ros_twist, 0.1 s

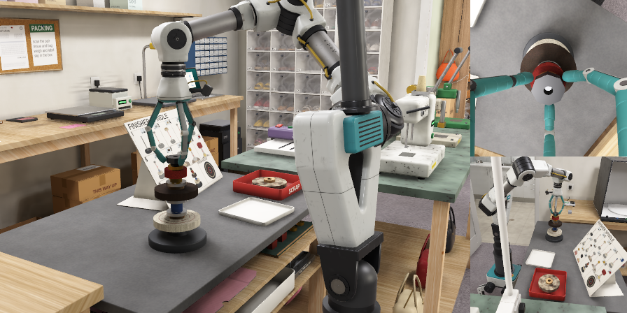R 465 51 223, 0 0 -100, -8 100 0, 47, tips 0 -30 198, 27 13 199, -25 16 199. Base. Camera -404 931 519, 60 -77 -23, -79 -61 0

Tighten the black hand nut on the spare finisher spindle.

twist: {linear: {x: -0.001, y: -0.007, z: 0.005}, angular: {x: -0.02, y: 0.00, z: 1.89}}
gripper: {position: 0.051}
thumb: {thumb_x: 0.000, thumb_y: -0.009, thumb_z: 0.010}
index: {index_x: 0.004, index_y: 0.014, index_z: 0.000}
middle: {middle_x: -0.010, middle_y: 0.005, middle_z: 0.000}
cmd_vel: {linear: {x: 0.000, y: 0.000}, angular: {z: 0.00}}
